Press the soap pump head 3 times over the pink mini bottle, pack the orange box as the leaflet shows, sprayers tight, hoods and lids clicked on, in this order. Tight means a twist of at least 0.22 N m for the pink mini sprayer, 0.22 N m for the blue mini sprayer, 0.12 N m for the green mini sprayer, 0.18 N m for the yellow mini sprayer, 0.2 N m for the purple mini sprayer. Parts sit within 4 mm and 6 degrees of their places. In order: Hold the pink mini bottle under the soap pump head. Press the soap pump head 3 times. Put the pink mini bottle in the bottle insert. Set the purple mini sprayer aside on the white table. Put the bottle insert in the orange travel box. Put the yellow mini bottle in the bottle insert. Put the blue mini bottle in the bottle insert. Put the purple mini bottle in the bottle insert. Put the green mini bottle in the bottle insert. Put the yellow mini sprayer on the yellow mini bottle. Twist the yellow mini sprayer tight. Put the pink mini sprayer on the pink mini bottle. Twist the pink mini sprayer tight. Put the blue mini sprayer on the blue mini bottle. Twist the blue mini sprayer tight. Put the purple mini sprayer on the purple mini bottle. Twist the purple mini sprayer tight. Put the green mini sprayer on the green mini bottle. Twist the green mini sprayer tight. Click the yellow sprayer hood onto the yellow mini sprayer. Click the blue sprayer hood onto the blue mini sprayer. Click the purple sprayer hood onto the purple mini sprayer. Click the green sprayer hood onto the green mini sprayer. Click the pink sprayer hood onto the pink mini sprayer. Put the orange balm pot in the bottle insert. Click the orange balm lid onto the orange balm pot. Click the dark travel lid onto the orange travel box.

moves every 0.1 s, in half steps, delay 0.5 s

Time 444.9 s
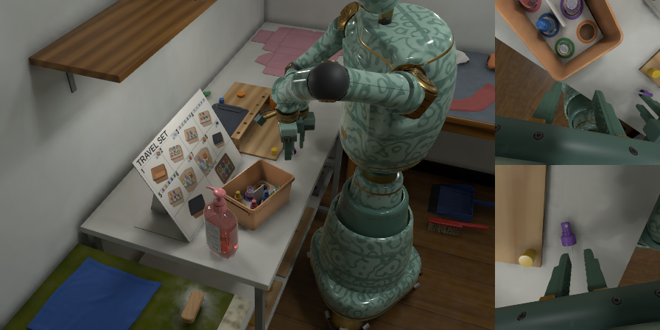C539 R538772606500600498600500503020e543738677 L524741559501600500497500600045e542646501

R491526496494506499500
R495532497e536522500
R499532497
R499526497499500502500
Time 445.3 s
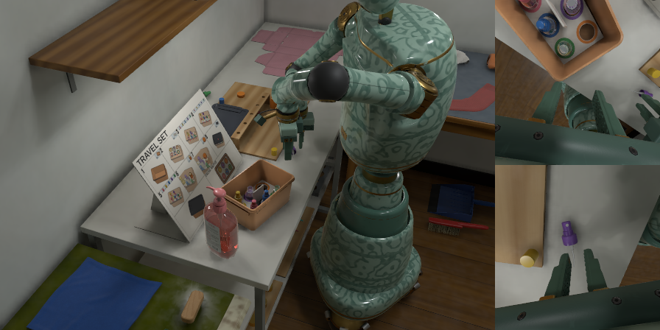C539 R537773606500600496600500500020e545739678 L524741559501600500497500600045e542646501

R501516498
R500508500
R500504500
hold
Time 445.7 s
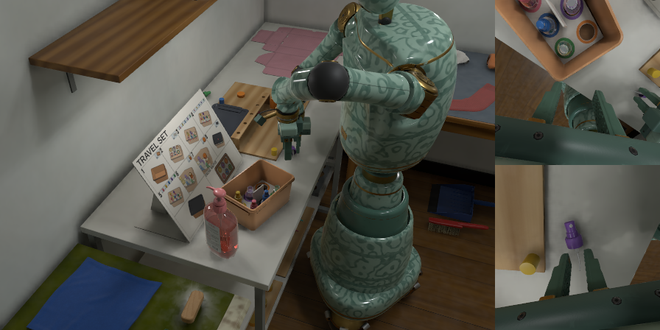C539 R535779605501600493600499497020e552743678 L524741559501600500497500600045e542646501

hold
R502498501500500500480
hold
hold
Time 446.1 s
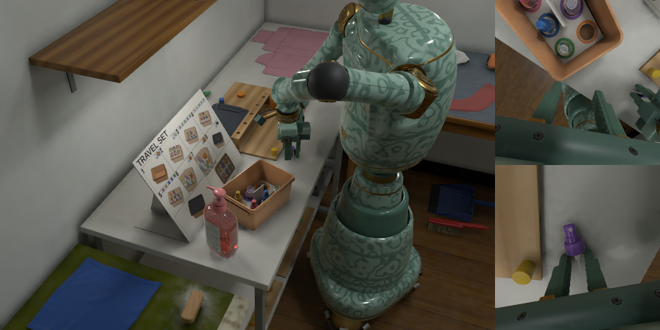C539 R535782605500600492600500497020e553744678 L524741559501600500497500600045e542646501

R500500500
hold
hold
R501490498 L500494500500490500500
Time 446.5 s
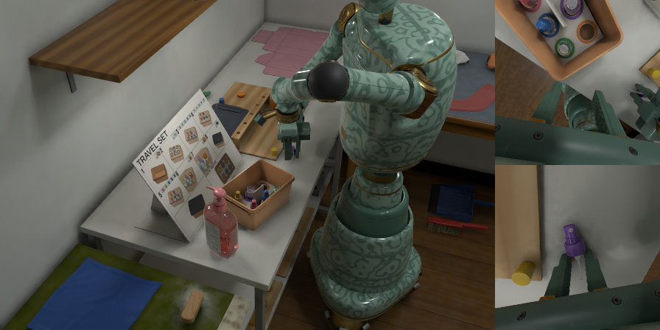C539 R535782605500600492600500497017e553744678 L524741559501600500497500600045e542646501

R501478498499496502500 L500490500500478500500
R499464497495488506500 L500482500499462502500
R496454494489478513500 L500476500497444501500
R490450484484464519500 L496474498497428501500
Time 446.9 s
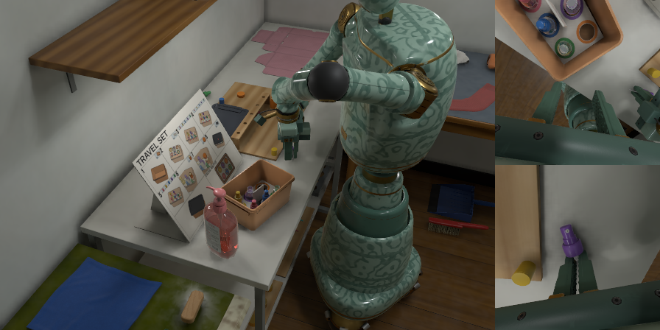C539 R535782605500600493600500497005e553744678 L524741559501600500497500600045e542646501

R481450471481454526500e500502500 L491478496497418501500
R472458457480448532500e505506494 L487484494500416500500
R467466448482444538500e504504491 L485490495500416500500
R465468443483446540500 L485494495497416501500
